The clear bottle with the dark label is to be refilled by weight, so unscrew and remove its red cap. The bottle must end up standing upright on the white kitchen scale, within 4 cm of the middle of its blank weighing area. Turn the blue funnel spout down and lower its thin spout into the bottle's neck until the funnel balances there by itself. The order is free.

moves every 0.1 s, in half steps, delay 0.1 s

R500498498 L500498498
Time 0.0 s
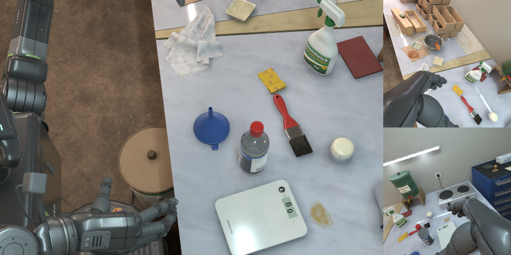C563 R462675308525564573594503465096t515488623i521606624m504606625r487607622l472604602e437685216 L479691436566565462488459410096t515512623i521394624m504394625r487393622l472396602e389695463

Lm500502500
Li498500500m500519499r500511501l500502501
Li496500500m500544485r500542494l502524507
Li495500500m502555462r502563467l506554496
Lm502540457r503550448l507561468
Li498500500m502517469l505538455
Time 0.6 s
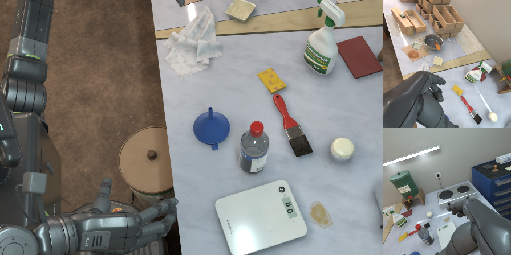C563 R462675308525564573594503465096t515488623i521606624m504606625r487607622l472604602e437685216 L479691436566565462488459410072t515512623i516396624m506455585r490460580l478459586e389695463

Ll501511465
Lm500501494l500500486
Li500501500m500500496r500499495l500499494
R504506501500498500500 L503500496505504497500t500494501i500506501
R509518505502494498500 L505504491510510489500t500489501i500511501
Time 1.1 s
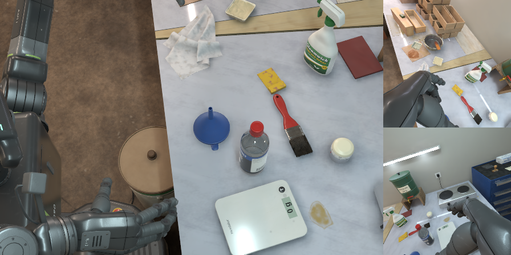C563 R462675308525564573594503465096t515488623i521606624m504606625r487607622l472604602e438685216 L479691436566565462487460409069t515511623i516397624m506456575r490460567l478462560e389695463

R519534511505488497500 L509508481517520480500t500488501i500514501r500500499
R528550516506484497500 L514512474526530469500t500487500i500514500
R536564519510476497500 L517516468535538462500t500488500i500506500
R542576520514470498500 L519520468542542455500t500494500i500506500
R544582518518466498500 L519522468545546452500i500503500
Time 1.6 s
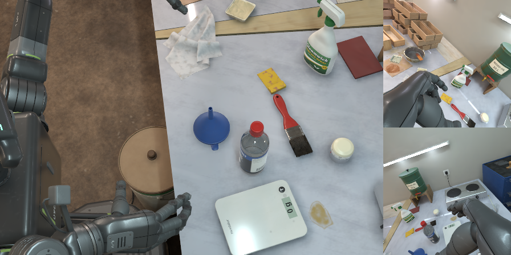C563 R470689313512558581599503483096t515488623i521606624m504606625r487607622l472604602e439698210 L483695429572556458454493411041t515492624i516415625m506456575r490460566l478461560e383705466

R544582516522464501500 L516522470545546452500t500487499i500515499m500500498r500500498l500499498
R542580516526462504500 L514522474547546452500t500498500i500501500m500500499r500501500l500499500
R544582516527462506500e469566474 L513522476547546452500t500487499i500510499m500500499r500500499l501500499
R548584519527464508500 L515524476547546450500t500504500i500494500m500500501r500500501l501500501
R549584523527468508500 L515524478547544450500
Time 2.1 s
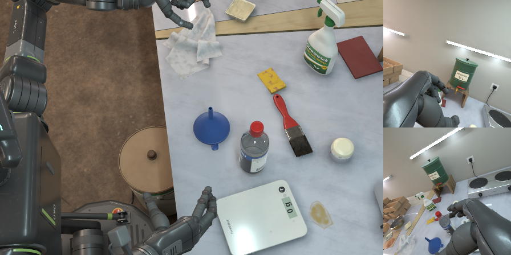C563 R478706317486542590599507512096t515488623i521606624m504606625r487607622l472604602e433715203 L487699424574546451433541438027t515483624i515424625m506456574r490460565l479461559e372720467

R551582525525474508500 L515524478547544450500
R551580527523482507500 L515524480547544450500
R547574529520488505500 L515522480545542452500
R539566528516492504500 L511522481540536457500
R535560527512496502500 L511518481538534461500
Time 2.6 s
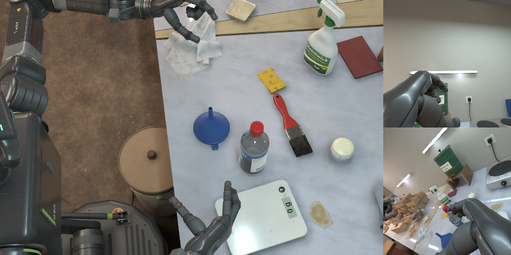C563 R489725325470523592595508529096t515488623i521606624m504606625r487607622l472604602e439727207 L490706418571538441446583487037t515489624i515417625m506456574r490460566l479461560e371722467

R536562529512500502500 L511518481540534457500
R540568534512502500500 L515522476547538454500
R543572538512504498500e532546535 L516526472549540450500
R543572538510506497500 L518528470549542450500
R541572540509510495500 L519530468551542451500
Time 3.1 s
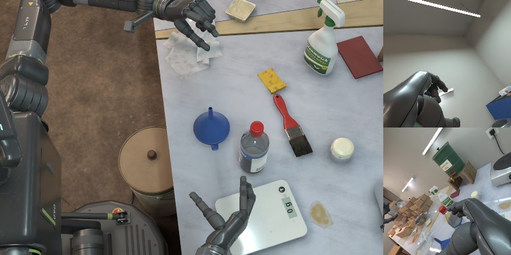C563 R498740333472516595596505528096t515488623i521606624m504606625r487607622l472604602e446738215 L494711413567535434480593529037t515489624i515417625m506456574r490460566l479461560e384715467

R539572540507512495500 L519528466551540451500
R535566539507514493500e539490536 L519526464549536454500
R532560535507516493500 L517526464546532458500
R532560535505518493500 L520530460548532458500
R536566535503520490500 L522534455553532455500
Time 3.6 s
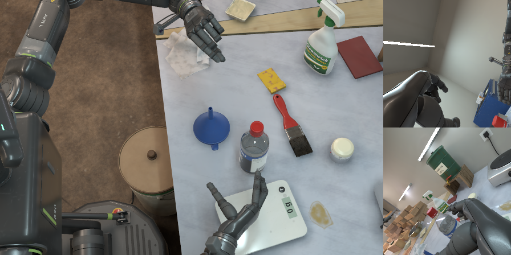C563 R507756343483511598599498517096t515488623i521606624m504606625r487607622l472604602e456737224 L498719405560539431526573564037t515489624i515417625m506456574r490460566l479461560e403708463

R535570539502524488500 L527540447557532455500
R532574543504528486500e539524570 L532546442561530454500
R529570542502530484500e534532573 L533552438560528458500
R523564539502528484500e524544572 L533556438556524461500
R517556535502524486500 L530560444549518468500
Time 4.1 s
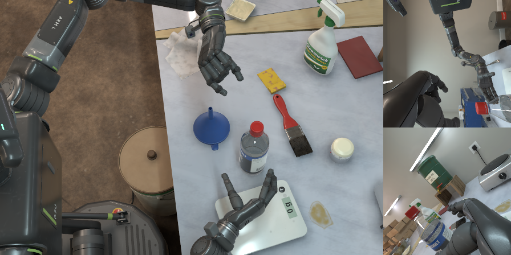C563 R516774354507509599599486494096t515488623i521606624m504606625r487607622l472604602e464744240 L507733391560550438563517575037t515489624i515417625m506456574r490460566l479461560e420701454

R514546530501518490500 L527558453539512477500
R509532521 L519550466526506487500
R504520515500506498500 L513536478513502494500
R501510506500502500500 L506522489504500499500
L501508494
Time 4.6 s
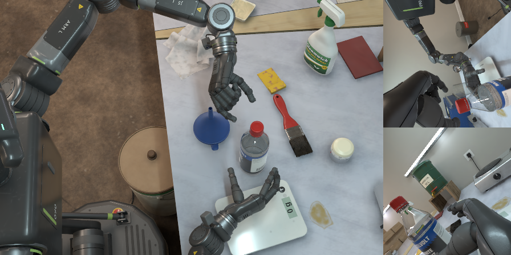C563 R518781358514509599598482487096t515488623i521606624m504606625r487607622l472604602e465751248 L511743385562554444567500574037t515489624i515417625m506456574r490460566l479461560e427700449

R498498500
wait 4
R498496498 L498496498
L497494495
R497496495
hold
hold
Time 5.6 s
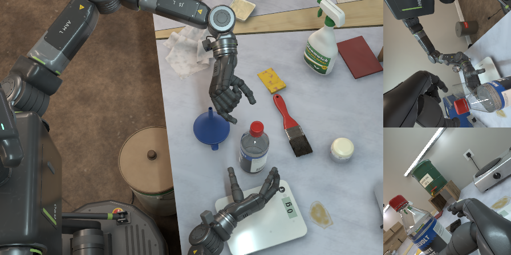C563 R518781358514509599598482487096t515488623i521606624m504606625r487607622l472604602e465751248 L511743385562555444567500574037t515489624i515417625m506456574r490460566l479461560e427700449

hold
R500498526t500502501i500498501m500497500r500497500l500498501 L503500496t500497500i500503500
R501498553t500505501i500495501m500495500r500495500l500497502 L505504493t500489500i500510500m500500499r500500499l500500499
R502498573t500504501m500495500r500495500 L510508487t500497500i500502500m501500500r499500500l500501500
R505502567t500506501i500494500m500495500r500495500 L512510486t501488499i501511499m500500499r500500499l500500499
